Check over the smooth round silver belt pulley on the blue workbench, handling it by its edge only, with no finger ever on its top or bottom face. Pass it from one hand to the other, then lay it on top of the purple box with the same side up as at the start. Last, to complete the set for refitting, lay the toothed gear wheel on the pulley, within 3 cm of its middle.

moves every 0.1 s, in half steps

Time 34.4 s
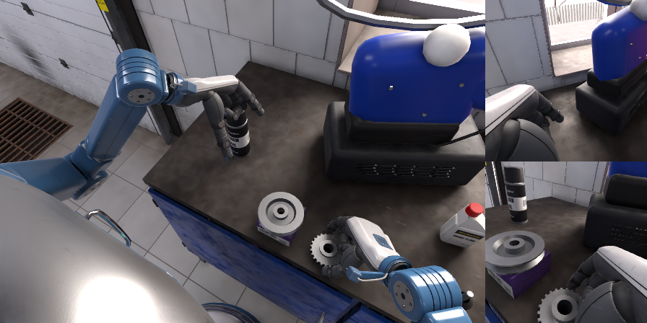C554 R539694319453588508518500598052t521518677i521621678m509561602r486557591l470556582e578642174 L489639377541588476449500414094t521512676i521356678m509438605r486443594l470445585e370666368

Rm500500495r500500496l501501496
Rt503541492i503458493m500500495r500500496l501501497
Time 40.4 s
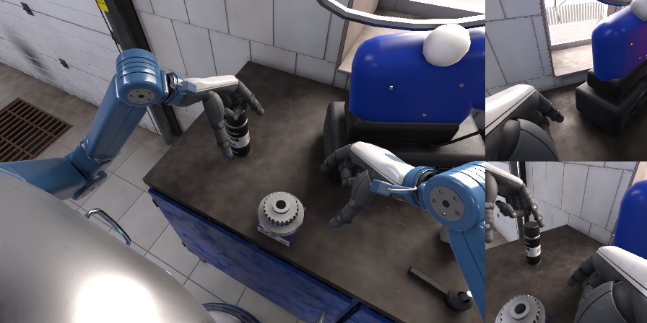C554 R536648336453588501501500600082t521495677i522637678m509562605r486557594l470555585e593641208 L489639377541588476449500414094t521512676i521356678m509438605r486443594l470445585e369666367

hold
hold
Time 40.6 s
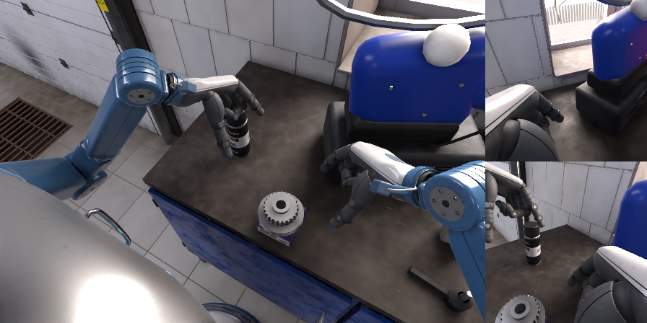C554 R536648336453588501501500600082t521495677i522637678m509562605r486557594l470555585e593641208 L489639377541588476449500414094t521512676i521356678m509438605r486443594l470445585e369666367

hold
hold
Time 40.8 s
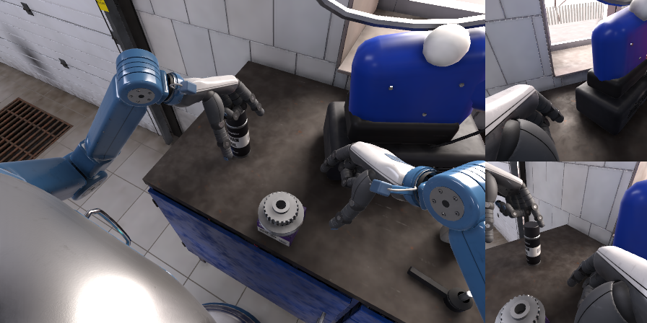C554 R536648336453588501501500600082t521495677i522637678m509562605r486557594l470555585e593641208 L489639377541588476449500414094t521512676i521356678m509438605r486443594l470445585e369666367

done
